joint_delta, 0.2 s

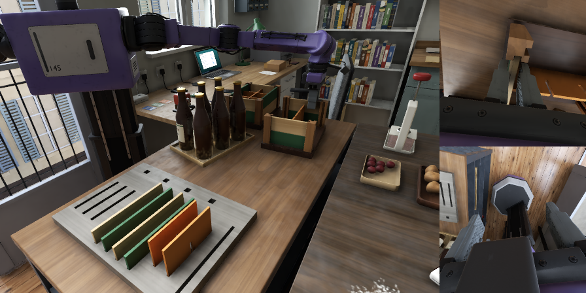R joints 156 53 56 108 -5 -125 111, 401 -240 412, 0 0 -100, -35 -94 0, 94. L joints 109 115 74 61 -64 -105 -147, 157 805 104, 0 0 -100, 80 -60 0, 17. Torso joints 837. Base. Camera 1026 356 446, -87 9 -48, 13 99 -4

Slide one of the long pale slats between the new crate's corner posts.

L500500501500500499500500
